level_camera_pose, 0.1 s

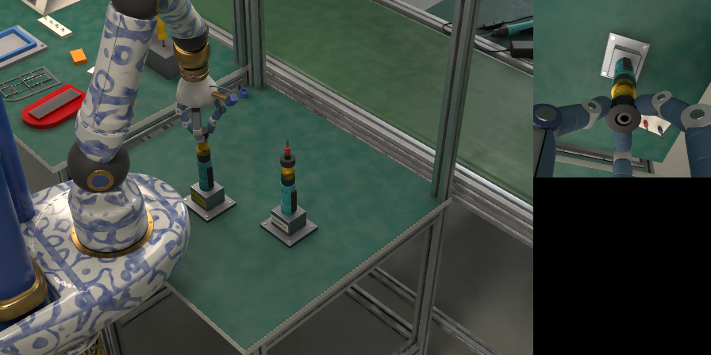R -176 1131 1459, 1 100 1, -88 1 -47, 24, tips 0 -19 145, 18 11 145, -17 10 145. Base. Camera 2097, -2 66 75, 100 3 0
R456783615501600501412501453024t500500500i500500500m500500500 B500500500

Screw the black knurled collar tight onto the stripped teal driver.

R456783615501600501412501453009t500524486i470483479m530482478
